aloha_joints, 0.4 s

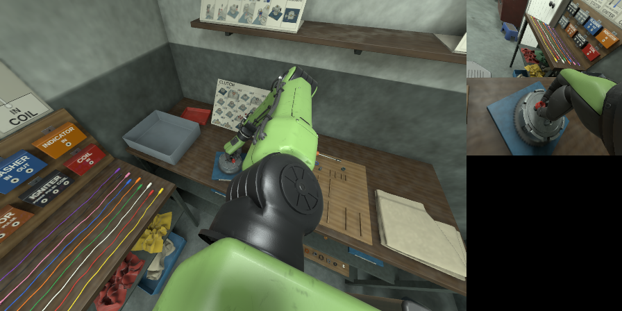R joints -62 92 77 39 51, 279 -514 99, 0 1 -100, 68 73 0, 4, tips 15 32 124, 16 59 126, 7 43 67, -10 42 60. Torso joints 861. Base. Head -66 52. Camera 80 -69 759, 25 -56 -79, -91 -41 0
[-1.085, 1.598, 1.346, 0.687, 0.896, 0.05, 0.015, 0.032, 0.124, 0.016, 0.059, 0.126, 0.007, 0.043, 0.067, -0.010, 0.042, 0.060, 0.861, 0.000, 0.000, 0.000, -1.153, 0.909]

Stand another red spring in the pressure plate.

[-1.084, 1.600, 1.345, 0.689, 0.897, 0.00, 0.016, 0.039, 0.122, 0.017, 0.052, 0.124, 0.007, 0.043, 0.067, -0.010, 0.042, 0.060, 0.852, 0.000, 0.000, 0.000, -1.152, 0.909]
